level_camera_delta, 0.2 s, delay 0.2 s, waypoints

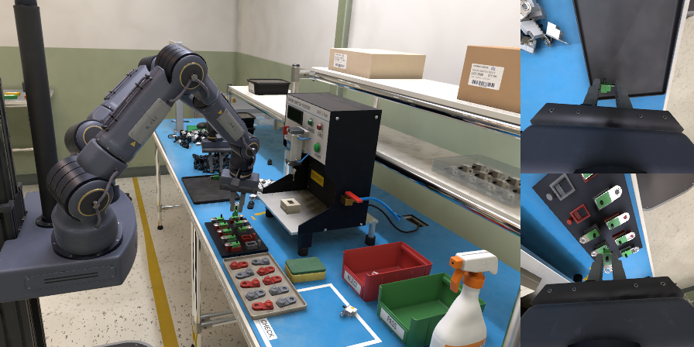R -49 534 1173, -8 97 22, -100 -9 3, 15. L -154 566 1608, 3 100 -9, -99 2 -16, 27. Base. Camera 622, 2 34 94, 100 -5 0

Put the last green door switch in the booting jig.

R524511456478590508485 L497511529510502503500 B500500500
